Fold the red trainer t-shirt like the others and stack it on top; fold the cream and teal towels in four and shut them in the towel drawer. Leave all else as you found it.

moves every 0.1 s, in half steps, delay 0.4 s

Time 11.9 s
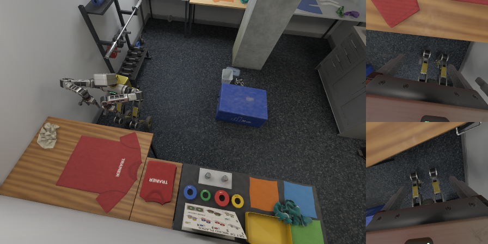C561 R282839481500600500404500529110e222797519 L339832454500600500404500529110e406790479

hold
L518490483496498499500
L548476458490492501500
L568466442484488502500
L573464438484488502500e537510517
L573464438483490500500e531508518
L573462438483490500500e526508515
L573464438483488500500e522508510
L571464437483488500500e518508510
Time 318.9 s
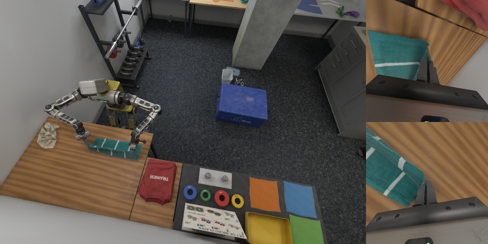C561 R283857387505587451428469438002e216800445 L396857368479587455492453412003e450802451

R505522525494492508500 L504524527494498498500
R505524525494494508500 L505524525492498497500
R505524525493494510500 L505522525491500499500
R505524525492494509500 L505522525493500500500
R504524527493492510500 L505524525493500500500
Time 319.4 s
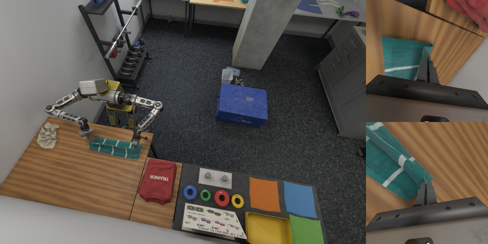C561 R284862395501584446435460436002e216802445 L397863376480584449492447416003e452803460

R502526526493492510500 L503528524492498497500
R503528524493492510500 L506530523494498498500
R505530525496490509500 L506530523493500500500
R503532524495490511500 L506530523493500500500
R503532524495490511500 L505532525494498498500
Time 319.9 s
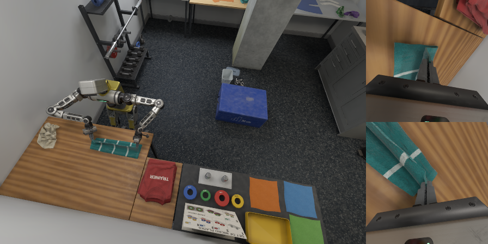C561 R285868402499581441442451435002e217806444 L398868382481581444492442419003e453802465

R504530522496492509500 L504530522494498498500
R503518514498496506500 L503518514496500499500
R501506506498498503500
L500500500
R497500501500500500500
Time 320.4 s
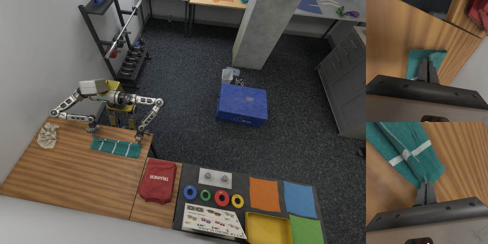C561 R287877409496577436453443433002e220813442 L399878389483577439493437423003e454802469

hold
hold
hold
hold
R500500500
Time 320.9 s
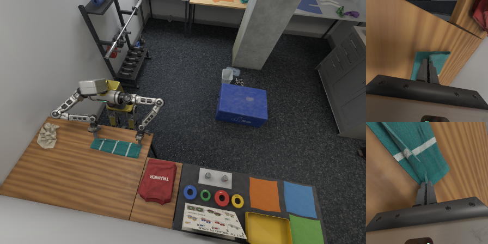C561 R287879410496576436455441433002e221814442 L400879390482576438492436424003e454802469

hold
L501498498
R500500500
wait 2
R497488486504500498500
R497476472509502494500
R496472466512502493500
R496470466512502493500
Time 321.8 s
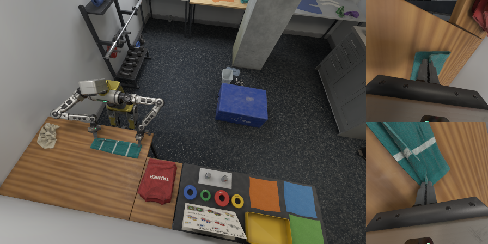C561 R287879410496576436455441433002e221814441 L400879390482576438492436424003e454802469

R496470466510502492500
R498470467510502492500 L500500500
R496472466510502492500
R495474465510504492500
R494476462508506491500
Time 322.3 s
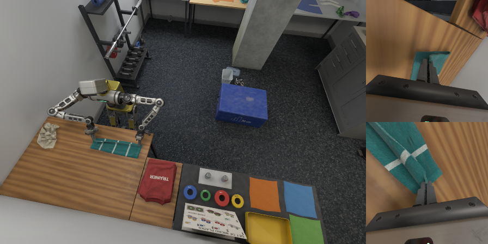C561 R286872401500582443450451429002e218806443 L400879390483576438492436424003e454802469

R496480459507506493500
R496484456506506492500
R494486455506506492500
R492484454506508492500
R493486457504508493500
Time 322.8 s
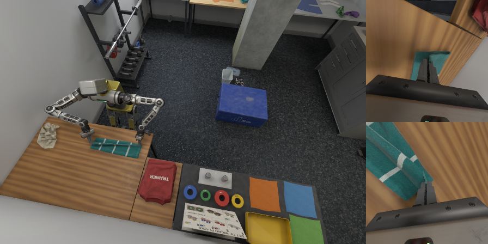C561 R285865391504587450444461427002e217800444 L399879390482576438492436424003e454802469

R494488462504508493500
R495492472506506494500
R495498489503492502500
R495506504498478511500
R496512517497474515500
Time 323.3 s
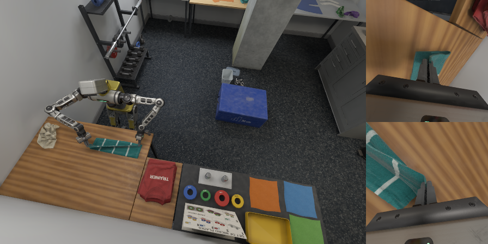C561 R284861380508589454437469429002e219799442 L399879390482576438492436424003e454802469

R499514526498472518500e494486506
R499514531498470518500e504456501
R500516532497470515500e513428499
R500516532497470515500e525420495
R499516531498470518500e528430495
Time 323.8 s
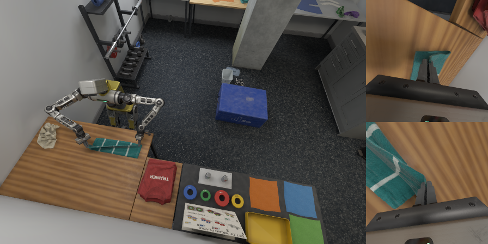C561 R283862380509589456449466421002e219799442 L399879390482576438492436424003e454802469

R498514528497474519500e523456494
R498516525494478520500e517482492
R500516522492480519500
R500514522492480519500
R500514522494480520500
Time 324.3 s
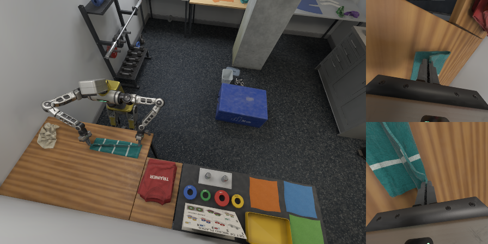C561 R284866388508589455478458412002e223783441 L399879390482576438492436424003e454802469

R501514520494480520500
R499516519492480519500
R499516519492480519500
R501518520495476518500e522496486
R501520520499474519500e532482485
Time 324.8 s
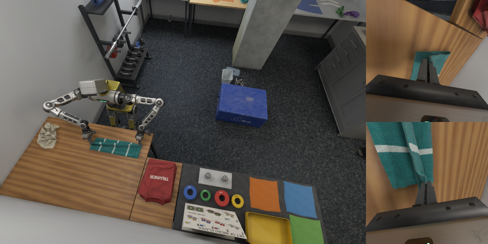C561 R284870394501587450503450413002e227781439 L399879390482576438492436424003e454802469

R502520518500472517500e542474485
R500518517501472520500e542474485
R498520518501474520500e544478484
R499520516500476517500e543484486
R501512510501484510500e527490492
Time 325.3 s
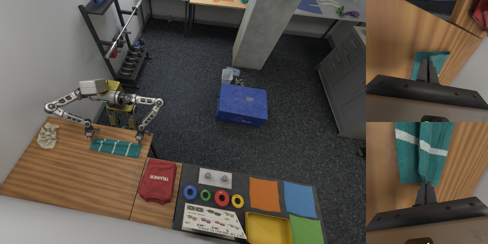C561 R285876400499584446533450420002e234778435 L399879390482576438492436424003e454802469

hold
R499500502
hold
hold
hold
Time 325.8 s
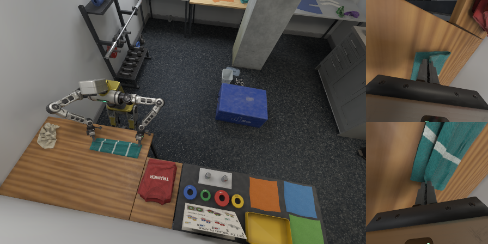C561 R285879403498584446552455427002e243775432 L400879390482576438492436424003e454802469

R501500506499506497500 L502500504
R503500509497512493500 L502500508
R504500512496514492500 L502500511
R505500513496512492500 L502500511
R506500516496508495500 L502502511
R506500516 L503502514
R505500511
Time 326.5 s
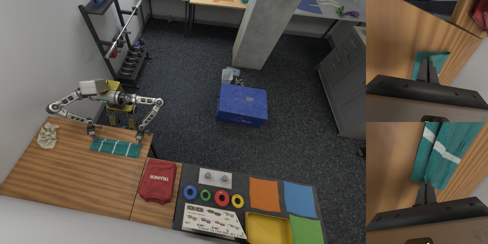C561 R285879404498584445546452425002e241777432 L400879391482576438492436424003e454802470

hold
L500500500
hold
R500500500500500500519 L500498500500500500519
R500496500 L500494500
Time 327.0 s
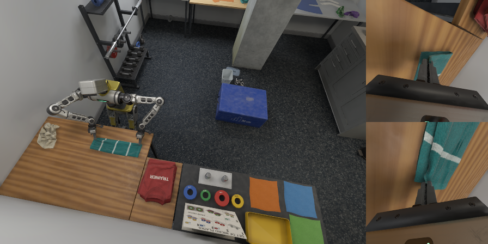C561 R286879408498583444541450424002e241779431 L400879394483576438492436424003e454801472

R502492501 L502488501
R501490503 L501490503
R501492506 L501494506
R498492513 L504494512e503502521
R495490521 L508490517
R493490524 L510488521
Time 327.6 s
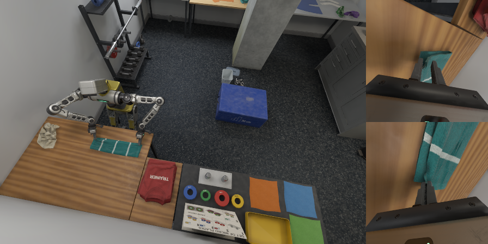C561 R286878408498583444541450424002e241778431 L400878394483576438492436424022e454801473

R492488523500502500500 L510488524
R487484523499508494500 L510484521
R482480519499516490500 L508480520
R479478517499518487500 L508476517
R485484512499514490500 L506478516
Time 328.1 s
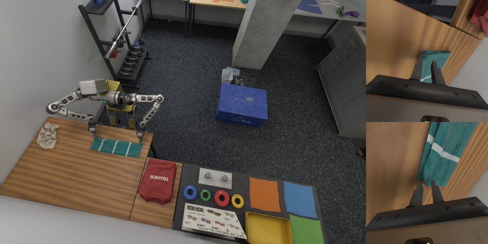C561 R286876412498583444541449424021e240777432 L402876398483576438492436424022e454800479

R491494506 L503488509
R497498501
L500500500
hold
R498498499501502498504 L498498499500500500504
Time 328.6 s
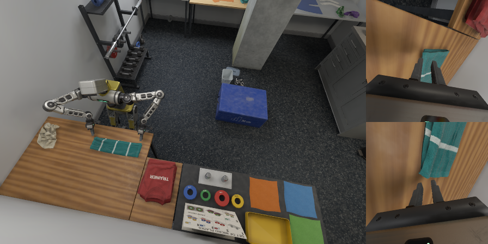C561 R281871417498583444527446420021e232775438 L404870403483576438492436424022e453795489

R490492493501514491500 L489494488502506497500
R482484488501526484504 L477488477506512492504
R477482484503530481500 L473486472507514490500
R475480483505532479504 L472486474507512490504
R477480484505532479500 L473484475507512490500
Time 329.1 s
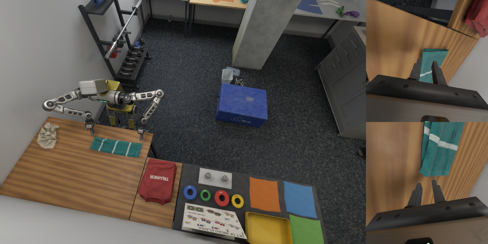C561 R281870417497583444525446419025e232774438 L404870403482576438492436424026e453795489

R477480484503532481504 L473484472507514490504
R477480484503532481500e463504538 L473484472507514490500
R477478484503530481504e455518542 L473484472506514492504
R477480484505530479500e455526542 L473484472506514492500
R477482484505532479504e459530540 L472484474507514490504
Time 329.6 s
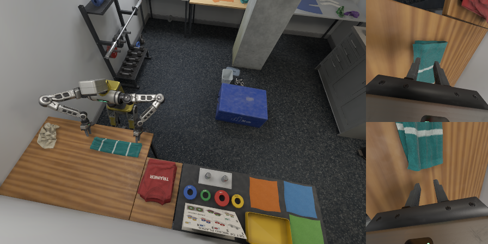C561 R274865413497585448490448415038e222772447 L397866396482582445477442422038e454798477

R475482483503532481500e465526537 L468486476507512490500
R472482484503530481500e470524538 L461486479505514489500
R470484484502532482500e471526536 L452490482506518487500
R464486485502532482500 L442494490506524487500
R460488485501532484500 L432494493504526486500
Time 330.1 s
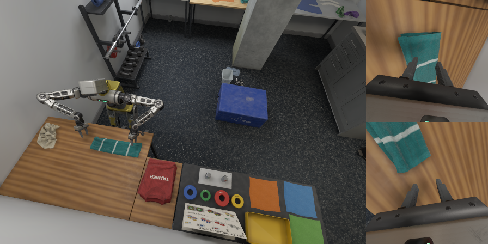C561 R268860408499587451456456422046e211777458 L389861389483586453461450422046e453801462

R458488484501532484500 L427494497506524484500e458504416
R459488482502532482500e482520531 L426496496506524484500e450504416
R459488482502532482500e484526528 L427496497506526484500e444506422
R458490487503532485500 L426498499507526486500e441502427
R460490485503532485500 L427496497506526487500e433498431
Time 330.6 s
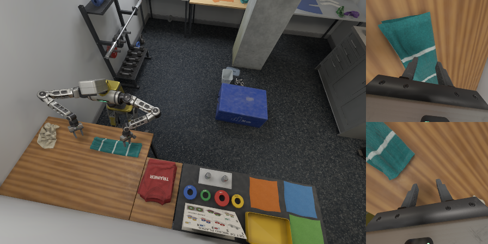C561 R257855404499589454426469441046e203783470 L371859385486591462439461431046e444806439

R459488482502534482500 L426496496504526486500e428498435
R458488484502534482500 L426496499506526484500e425500440
R457490485501532484500 L425496500506524484500e423500446
R457492485501532484500 L426498503506524487500e419492452
R454496486503534485500 L428504507505526489500e426498463
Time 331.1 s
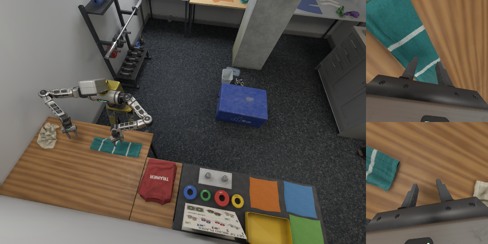C561 R246852399500590456407484466046e200788476 L351858385491595470419475447046e427806419

R451500486505534489500 L427508511507526490500e423498467
R449502490504534491500 L426512517506526492500e424502473
R449504490504534491500 L426512520506526492500
R448504491505534489500 L426512520506526492500
R447504489505532489500 L426514520506526492500
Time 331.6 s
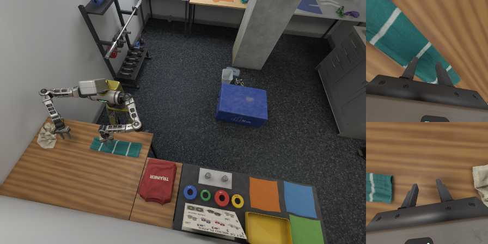C561 R234851395499591459400498497046e198789480 L331858386496597477407488466046e405806407

R447504489505532489500 L426514520506526492500
R449504490504534491500 L426512520506526492500
R449504490504534491500 L426512520506526492500
R449504490505534489500 L429512520506526492500
R446506490505534489500 L432516519506526492500
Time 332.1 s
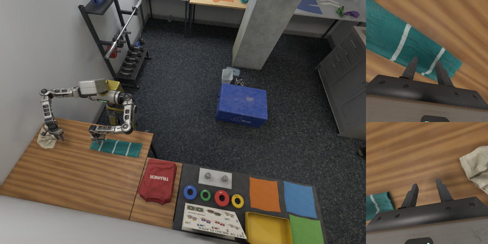C561 R221851393497593463403507525046e198790481 L313862391499598482401497488046e388806403

R446508490506532492500 L437522518507524493500
R445512492506528492500 L445532514505516496500
R445516492506524492500 L454540510
R442520493506522492500 L463544509
R445520492504520493500e507500476 L470544509
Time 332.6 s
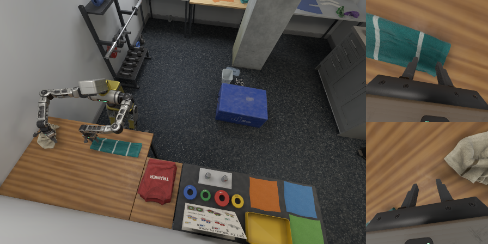C561 R205853390495595469419514557046e199791478 L292866397504599488401506514046e362808405

R465514495502512497500 L482530505
R488504499
hold
hold
L501506498
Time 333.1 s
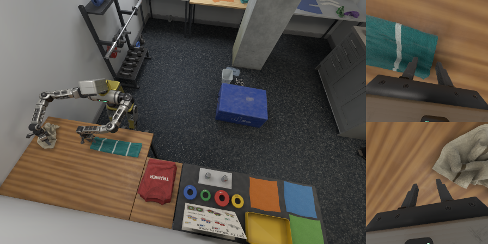C561 R192858388496597474432516572046e200792473 L283876399505599489402507517046e353813408

L501512498498500499500
L503516499
L500516500
L501516498
L501514498
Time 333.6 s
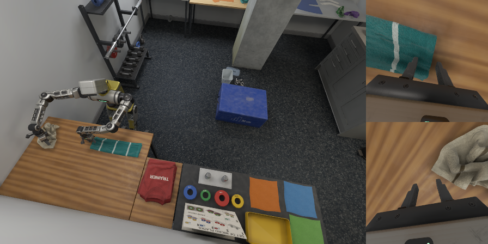C561 R191858388496597474433516572046e200792473 L283878399505599489402506517046e352814409

L503508499
hold
hold
hold
L500502500
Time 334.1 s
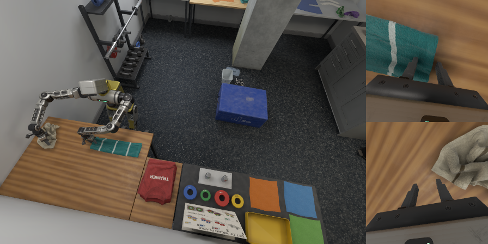C561 R191858388496597474433516572046e200792473 L283882399505599488402507517046e352816409

L500504500
L500506500
L500506500
L500506500
hold
L498502499
L498504499
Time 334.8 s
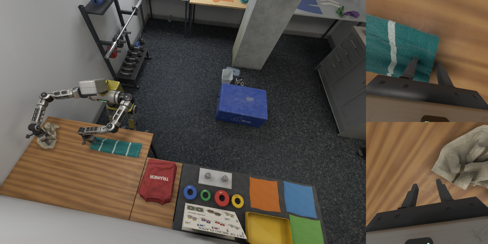C561 R191858388496597474433516572046e200792473 L283883399505599488402507517046e352816409

L500504500
hold
L501504498500500500496
L503504499
L506504499500500500494
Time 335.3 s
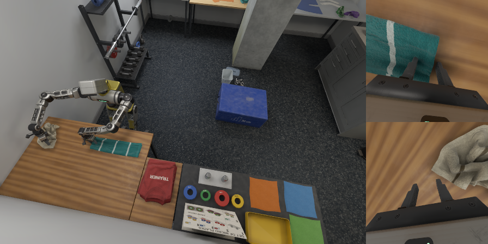C561 R191858388496597474433516572046e200791473 L283883399505599488402507517046e351817409

hold
L506504499500500500496
hold
L506506499500500500495
L507506497
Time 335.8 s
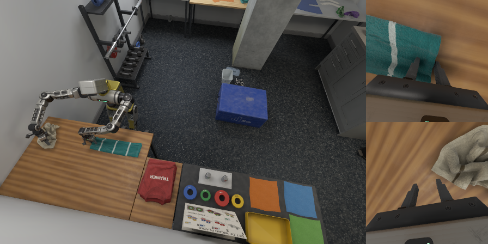C561 R191858388496597474433516572046e200791473 L284884399505599488402507517036e352817409

L507506497502500501496
L507504497
L507504497500500500495
L507506497
L507506500500498500494
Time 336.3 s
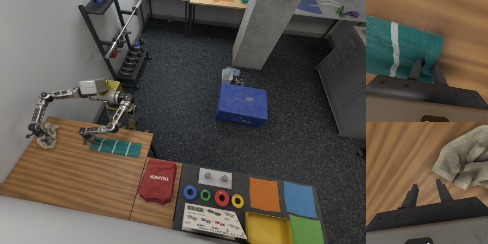C561 R191858388496597474433516572046e200791473 L285884399505599488402508517027e353816409

L507506500
L506506499500500500496
L508506498
L508506498500500500497
hold
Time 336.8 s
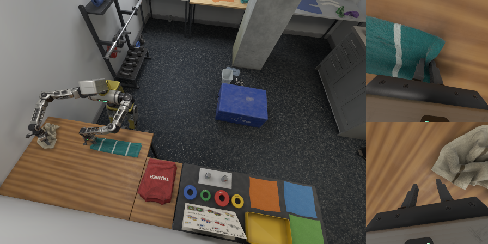C561 R191858388496597474433516572046e200792473 L286883398505599488402507517014e354816408

L507506497
L508506498
hold
hold
hold
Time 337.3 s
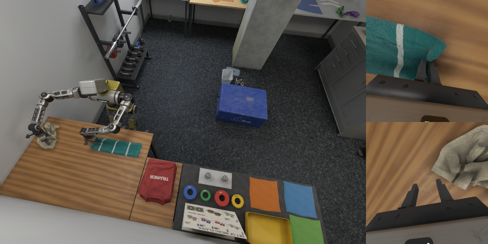C561 R191858388496597474433517572046e200792473 L287883398505599488402507517007e356816408

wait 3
L503502499
hold
L503502499
L503498499
L506486499
L508472498503500499500
L510466499
L511466498
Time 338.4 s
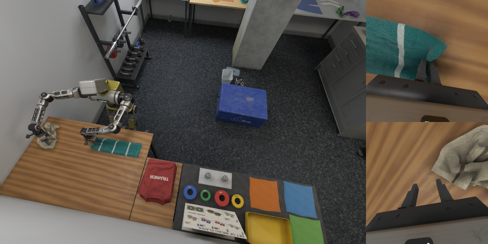C561 R191858388496597474433516572046e200792473 L288883398505599488402507517007e356816408

L514464497
L519462496
L522462496
L522462496
L522462493
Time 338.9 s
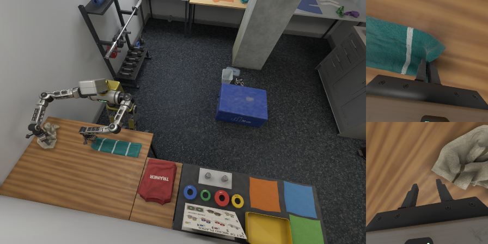C561 R191858388496597474433516572046e200792473 L291874398505599489402507517007e360811406

L522464496
L525468495
L528472495
L528474495
L528474495
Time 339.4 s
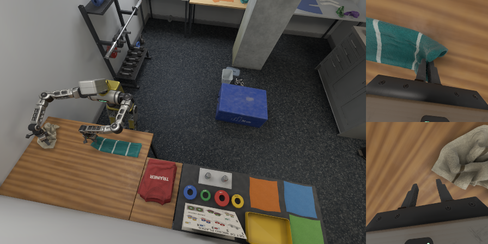C561 R191858388496597474433516572046e200792473 L297864396505599489402507517007e366806404

L528474495
L528474497
L529474496501498498500
L526476493
L514486497
